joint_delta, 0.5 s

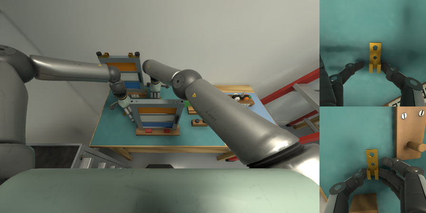R joints 86 -22 -146 25 -55 46 -23, 661 32 20, -1 1 -100, -100 6 1, 16, tips 0 -18 146, 23 26 147, 0 16 144, -23 26 146. L joints 99 33 -127 96 -57 5 13, 536 222 17, 0 -1 -100, 75 66 -1, 33, tips 0 25 145, 23 -101 131, 0 -25 146, -23 -101 131. Torso joints 714. Base. Head 0 55. Camera 127 2 647, 57 0 -82, 0 -100 0

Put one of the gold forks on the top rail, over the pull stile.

R504502508506494496496485t500509495i500500500m500486495r500500500 L498500499497502501498510t500505501i500497498m500499501r500498498 B500500500
